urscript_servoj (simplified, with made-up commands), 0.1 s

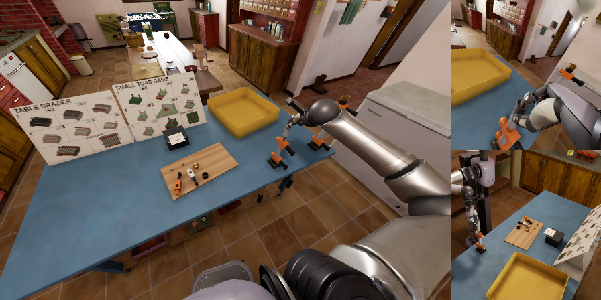R joints 116 88 75 107 -119 -69 91, 520 -401 270, 40 25 -88, 53 -85 0, 8, tips 13 25 104, 13 54 105, 6 38 53, -8 35 47. Torso joints 827. Base. Head -15 49. Camera 126 -23 658, 64 -17 -75, -26 -97 0
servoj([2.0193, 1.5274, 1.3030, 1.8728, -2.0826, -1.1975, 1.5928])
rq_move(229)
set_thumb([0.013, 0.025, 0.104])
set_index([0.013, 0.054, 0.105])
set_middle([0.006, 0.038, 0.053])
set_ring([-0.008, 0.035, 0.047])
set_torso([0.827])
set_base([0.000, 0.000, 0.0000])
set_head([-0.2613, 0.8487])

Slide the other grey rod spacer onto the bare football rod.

servoj([1.9813, 1.5445, 1.2588, 1.8913, -2.1300, -1.1324, 1.6379])
rq_move(255)
set_thumb([0.014, 0.036, 0.101])
set_index([0.015, 0.045, 0.102])
set_middle([0.006, 0.037, 0.053])
set_ring([-0.008, 0.035, 0.048])
